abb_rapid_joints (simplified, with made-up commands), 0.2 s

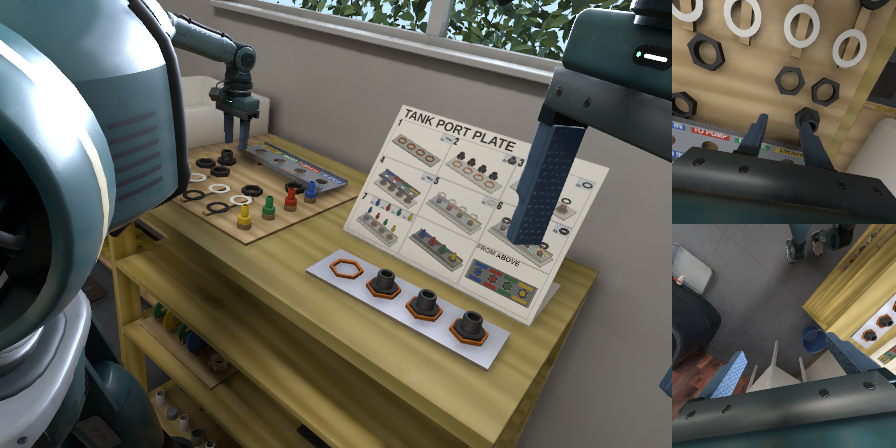R joints -18 132 36 106 -49 89 -144, 383 -291 1225, 0 0 -100, 0 100 0, 110. L joints 73 102 -93 70 100 -73 6, 234 714 945, 0 1 -100, -63 77 1, 45. Torso joints 451. Base. Camera 198 -449 1341, 24 85 -46, 97 -20 13
T_ROB_R: MoveAbsJ [-17.5,131.6,35.5,106.5,-49.1,89.0,-144.4], v10, fine, tool0;
T_ROB_R: g_MoveTo 110.0;
T_ROB_L: MoveAbsJ [73.4,102.1,-93.3,70.0,99.9,-72.9,5.8], v10, fine, tool0;
T_ROB_L: g_MoveTo 44.6;
Set_torso [450.9];
Set_base [0.0,0.0,0.0];

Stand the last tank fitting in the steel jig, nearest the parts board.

T_ROB_R: MoveAbsJ [-17.6,131.6,35.5,106.4,-49.1,89.0,-144.4], v10, fine, tool0;
T_ROB_L: MoveAbsJ [72.7,99.4,-96.0,58.6,104.5,-71.4,-2.3], v300, fine, tool0;
Set_base [-0.1,0.0,0.0];
